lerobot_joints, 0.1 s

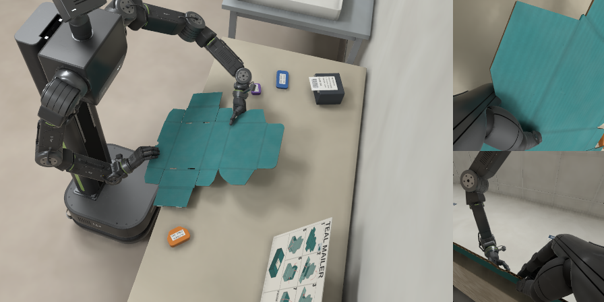R joints -23 12 -26 73 -12 69 9, 281 -33 773, 74 64 -20, 15 14 98, 0, tips 13 33 104, 18 44 106, 4 47 105, -11 47 102, -23 45 92. L joints 51 41 -71 65 127 -54 51, 549 133 874, -24 -97 -8, -52 6 85, 4, tips 13 -30 104, 18 -49 105, 3 -45 106, -10 -44 103, -24 -46 92. Torso joints 762. Base. Camera 795 -928 2373, -13 52 -84, 95 32 6
{"right_j1.pos": -23.4, "right_j2.pos": 12.1, "right_j3.pos": -26.2, "right_j4.pos": 73.3, "right_j5.pos": -11.9, "right_j6.pos": 69.0, "right_j7.pos": 8.7, "right_grip.pos": 0, "right_thumb_x.pos": 13.4, "right_thumb_y.pos": 33.3, "right_thumb_z.pos": 104.0, "right_index_x.pos": 18.2, "right_index_y.pos": 43.8, "right_index_z.pos": 105.9, "right_middle_x.pos": 3.7, "right_middle_y.pos": 47.0, "right_middle_z.pos": 105.1, "right_ring_x.pos": -10.7, "right_ring_y.pos": 47.1, "right_ring_z.pos": 102.0, "right_little_x.pos": -22.8, "right_little_y.pos": 45.3, "right_little_z.pos": 91.6, "left_j1.pos": 50.8, "left_j2.pos": 41.1, "left_j3.pos": -71.1, "left_j4.pos": 64.9, "left_j5.pos": 127.1, "left_j6.pos": -53.7, "left_j7.pos": 51.2, "left_grip.pos": 5, "left_thumb_x.pos": 12.7, "left_thumb_y.pos": -30.3, "left_thumb_z.pos": 104.4, "left_index_x.pos": 17.6, "left_index_y.pos": -48.9, "left_index_z.pos": 105.1, "left_middle_x.pos": 3.5, "left_middle_y.pos": -44.7, "left_middle_z.pos": 106.0, "left_ring_x.pos": -10.5, "left_ring_y.pos": -43.7, "left_ring_z.pos": 102.6, "left_little_x.pos": -23.7, "left_little_y.pos": -45.5, "left_little_z.pos": 92.0, "t1.pos": 762.3, "forward.pos": 0.0, "left.pos": 0.0, "turn_left.pos": 0.0}

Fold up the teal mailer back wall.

{"right_j1.pos": -23.7, "right_j2.pos": 12.2, "right_j3.pos": -26.2, "right_j4.pos": 74.0, "right_j5.pos": -11.8, "right_j6.pos": 67.7, "right_j7.pos": 9.2, "right_grip.pos": 0, "right_thumb_x.pos": 19.5, "right_thumb_y.pos": 68.0, "right_thumb_z.pos": 82.2, "right_index_x.pos": 16.0, "right_index_y.pos": 23.5, "right_index_z.pos": 94.7, "right_middle_x.pos": 4.1, "right_middle_y.pos": 35.1, "right_middle_z.pos": 99.2, "right_ring_x.pos": -9.4, "right_ring_y.pos": 37.2, "right_ring_z.pos": 97.4, "right_little_x.pos": -22.5, "right_little_y.pos": 45.5, "right_little_z.pos": 91.0, "left_j1.pos": 50.8, "left_j2.pos": 41.1, "left_j3.pos": -71.1, "left_j4.pos": 64.9, "left_j5.pos": 127.0, "left_j6.pos": -53.8, "left_j7.pos": 51.2, "left_grip.pos": 1, "left_thumb_x.pos": 12.7, "left_thumb_y.pos": -34.8, "left_thumb_z.pos": 104.4, "left_index_x.pos": 17.6, "left_index_y.pos": -49.2, "left_index_z.pos": 105.1, "left_middle_x.pos": 3.5, "left_middle_y.pos": -44.2, "left_middle_z.pos": 104.9, "left_ring_x.pos": -10.4, "left_ring_y.pos": -43.1, "left_ring_z.pos": 102.4, "left_little_x.pos": -23.5, "left_little_y.pos": -44.9, "left_little_z.pos": 91.9, "t1.pos": 762.2, "forward.pos": 0.0, "left.pos": 0.0, "turn_left.pos": 0.0}
